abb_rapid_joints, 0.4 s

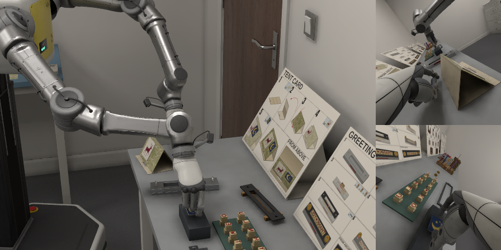R joints 43 48 -31 51 24 -75 79, 720 -661 60, 1 1 -100, 30 -95 -1, 24, tips 15 22 123, 17 78 124, 7 47 81, -11 43 71. L joints 98 0 -128 57 -132 -9 -99, 619 -229 11, 2 -22 -98, -41 89 -21, 0, tips 27 -85 103, 31 -119 131, 5 -44 70, -11 -41 63. Torso joints 720. Base. Camera 832 -2085 969, -8 91 -42, 100 9 -1
T_ROB_R: MoveAbsJ [43.4,48.3,-30.8,51.4,23.8,-75.2,78.6], vmax, fine, tool0;
T_ROB_R: g_MoveTo 24.1;
T_ROB_R: Set_thumb [15.0,22.2,122.7];
T_ROB_R: Set_index [16.9,77.7,123.8];
T_ROB_R: Set_middle [6.9,47.2,80.6];
T_ROB_R: Set_ring [-11.0,43.5,71.0];
T_ROB_L: MoveAbsJ [98.3,0.2,-127.7,56.6,-132.1,-9.4,-99.0], vmax, fine, tool0;
T_ROB_L: g_MoveTo 0.0;
T_ROB_L: Set_thumb [27.1,-85.2,102.5];
T_ROB_L: Set_index [31.4,-118.5,131.5];
T_ROB_L: Set_middle [5.4,-43.6,70.2];
T_ROB_L: Set_ring [-10.6,-40.8,62.9];
Set_torso [720.4];
Set_base [0.0,0.0,0.0];

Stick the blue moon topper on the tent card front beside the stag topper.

T_ROB_R: MoveAbsJ [43.0,48.6,-30.5,52.2,23.8,-75.6,78.7], vmax, fine, tool0;
T_ROB_R: g_MoveTo 23.3;
T_ROB_R: Set_thumb [15.0,23.2,122.7];
T_ROB_R: Set_index [16.9,77.3,123.7];
T_ROB_R: Set_middle [6.9,47.2,80.7];
T_ROB_R: Set_ring [-11.0,43.5,71.1];
T_ROB_L: Set_thumb [27.2,-84.7,102.2];
T_ROB_L: Set_index [31.8,-118.1,131.5];
T_ROB_L: Set_middle [5.6,-43.2,69.9];
T_ROB_L: Set_ring [-10.6,-40.9,62.9];
Set_base [0.0,-0.1,0.0];
